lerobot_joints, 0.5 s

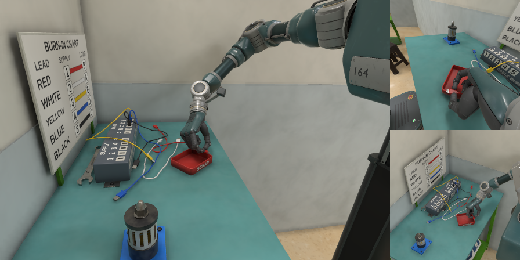R joints 66 82 -106 103 139 -35 -54, 364 -261 844, -30 37 -88, 76 65 1, 2, tips 18 34 107, 23 56 109, 7 45 62, -10 43 56, -22 42 50. Torso joints 740. Base. Camera 516 367 1194, -17 -91 -39, -98 17 4
{"j1.pos": 65.7, "j2.pos": 82.0, "j3.pos": -105.6, "j4.pos": 102.6, "j5.pos": 139.5, "j6.pos": -35.3, "j7.pos": -53.8, "grip.pos": 2, "thumb_x.pos": 18.1, "thumb_y.pos": 34.0, "thumb_z.pos": 106.9, "index_x.pos": 23.1, "index_y.pos": 55.7, "index_z.pos": 108.6, "middle_x.pos": 6.7, "middle_y.pos": 45.3, "middle_z.pos": 62.3, "ring_x.pos": -9.7, "ring_y.pos": 43.2, "ring_z.pos": 55.6, "little_x.pos": -21.9, "little_y.pos": 41.9, "little_z.pos": 50.5, "t1.pos": 739.8, "forward.pos": 0.0, "left.pos": 0.0, "turn_left.pos": 0.0}

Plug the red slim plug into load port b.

{"j1.pos": 65.5, "j2.pos": 82.0, "j3.pos": -105.6, "j4.pos": 102.7, "j5.pos": 139.6, "j6.pos": -35.2, "j7.pos": -54.0, "grip.pos": 0, "thumb_x.pos": 18.2, "thumb_y.pos": 46.2, "thumb_z.pos": 101.2, "index_x.pos": 20.3, "index_y.pos": 44.8, "index_z.pos": 101.9, "middle_x.pos": 6.7, "middle_y.pos": 45.4, "middle_z.pos": 62.3, "ring_x.pos": -9.9, "ring_y.pos": 42.6, "ring_z.pos": 55.8, "little_x.pos": -21.4, "little_y.pos": 41.5, "little_z.pos": 50.9, "t1.pos": 739.6, "forward.pos": 0.1, "left.pos": 0.0, "turn_left.pos": 0.0}
